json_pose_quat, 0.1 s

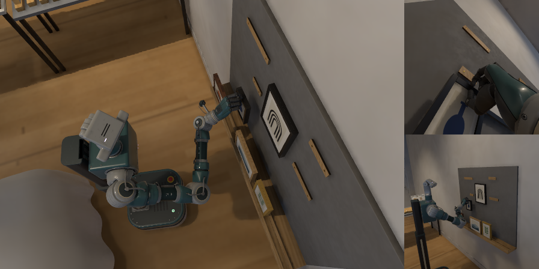R 611 195 1134, 98 16 -8, 7 8 99, 3, tips 18 34 106, 19 58 108, 6 45 63, -10 42 56, -22 42 51. Base. Camera 422 -443 2326, -1 38 -92, 99 -12 -7
{"arm": {"position": [0.611, 0.195, 1.134], "rotation": [0.455, 0.457, 0.576, 0.503], "gripper": 0.003, "thumb": [0.018, 0.034, 0.106], "index": [0.019, 0.058, 0.108], "middle": [0.006, 0.045, 0.063], "ring": [-0.010, 0.042, 0.056], "little": [-0.022, 0.042, 0.051]}, "base": [0.000, 0.000, 0.000]}

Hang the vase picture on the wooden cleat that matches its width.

{"arm": {"position": [0.620, 0.198, 1.150], "rotation": [0.455, 0.456, 0.576, 0.503], "gripper": 0.000, "thumb": [0.018, 0.041, 0.102], "index": [0.020, 0.049, 0.103], "middle": [0.006, 0.044, 0.063], "ring": [-0.010, 0.042, 0.057], "little": [-0.021, 0.042, 0.052]}}
